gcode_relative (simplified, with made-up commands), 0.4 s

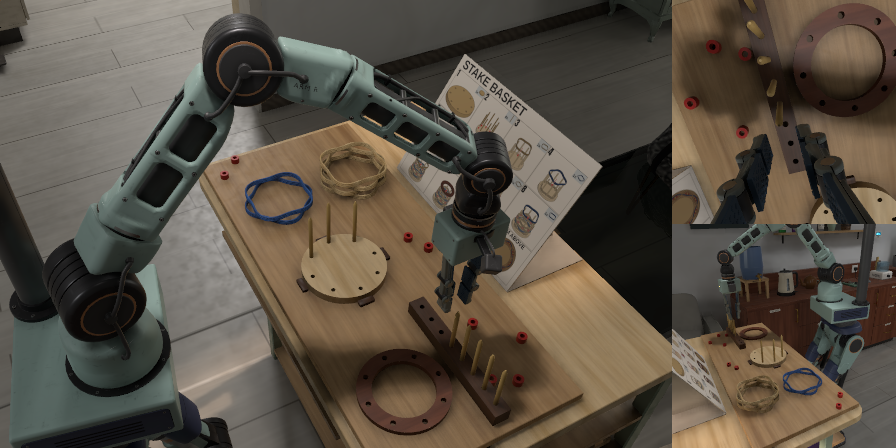R 560 -19 999, -1 2 -100, -98 -19 1, 28. Base. Camera 164 -657 1874, 21 68 -70, 96 -29 0

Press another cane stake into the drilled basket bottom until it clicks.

G91 G1 X2.8 Y-9.9 Z-31.4 A0.1 B-0.1 C0.0 S27.7
